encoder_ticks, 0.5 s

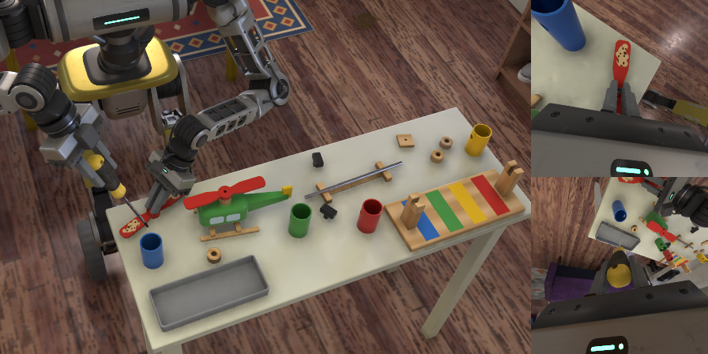R joints 95 47 -69 108 -83 85 -163, 457 -124 329, 27 37 -89, -72 69 6, 33. L joints 23 24 -54 117 -142 74 -6, 351 -23 29, 21 -53 -82, -93 -37 0, 9. Torso joints 403. Base. Camera 1232 -174 1308, -55 27 -79, 36 93 7
3127,2586,1263,3275,1101,3020,198,33,2309,2321,1437,3380,431,2893,1984,9,403,0,0,2048

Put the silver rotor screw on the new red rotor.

3128,2586,1264,3276,1101,3020,198,23,2342,2321,1457,3427,462,2953,2012,0,403,0,0,2048
